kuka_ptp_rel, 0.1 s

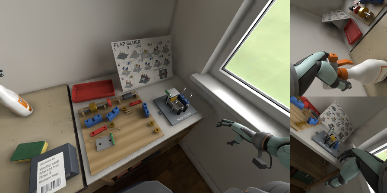R joints -67 47 47 141 75 -30 14, 235 -465 819, 17 -2 -98, 98 -8 18, 64, tips 13 1 105, 18 78 105, 4 77 105. L joints 72 47 1 51 90 -98 -45, 720 393 930, 37 20 -91, -47 88 0, 63, tips 13 -2 104, 17 -78 106, 3 -77 105. Torso joints 151. Base. Head -22 36. Camera 202 -33 1258, 58 -30 -76, -36 -93 9

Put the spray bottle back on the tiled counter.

R: GRIP(64.0)
L: PTP_REL {A1 0.69, A2 0.23, A3 -0.09, A4 -0.18, A5 0.28, A6 -0.67, A7 0.50}
L: GRIP(63.3)
